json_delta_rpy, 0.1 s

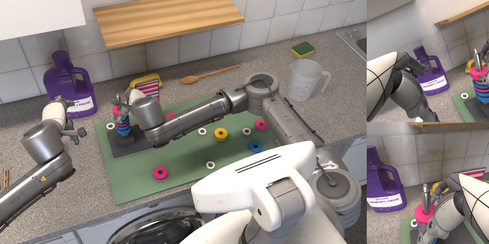R 696 83 189, 37 47 -80, 82 -57 4, 28, tips 15 19 122, 17 79 124, 7 48 68, -11 46 60. L 653 236 246, 32 -28 -91, -94 5 -34, 104, tips 9 10 133, 25 -112 135, 6 -113 135, -11 -113 131. Camera -78 221 1054, 57 -28 -77, -41 -91 3

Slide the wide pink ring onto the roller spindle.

{"right": {"position": {"x": -0.5, "y": 0.1, "z": -1.5}, "rotation": {"roll": -0.2, "pitch": 0.1, "yaw": 0.0}, "grip": 0.26, "index": {"index_x": -0.1, "index_y": 1.0, "index_z": -0.2}}}
